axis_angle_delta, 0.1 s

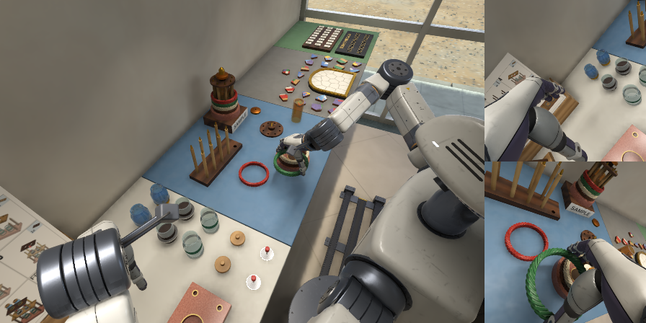R 459 -96 127, 0 1 -100, 97 -22 0, 96, tips 15 -21 118, 22 113 121, 4 111 123, -13 106 121, -28 102 103. L 411 471 329, 0 0 -100, -100 0 0, 96, tips 15 12 123, 21 -106 124, 4 -106 125, -13 -107 122, -28 -104 102. Base. Camera 122 426 792, 51 -44 -74, -68 -73 -3

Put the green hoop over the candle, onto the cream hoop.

right position: 2.8 -4.8 1.0; rotation: 0.19 -0.98 0.00 0.5; thumb: -0.2 0.8 0.2; index: -0.1 -1.3 0.5; middle: 0.0 -0.5 0.1; ring: 0.0 -0.3 0.1; little: 0.0 0.0 0.0
left position: 0.0 0.0 0.0; rotation: 0.93 0.35 -0.14 0.1
base: 0.0 0.0 0.0
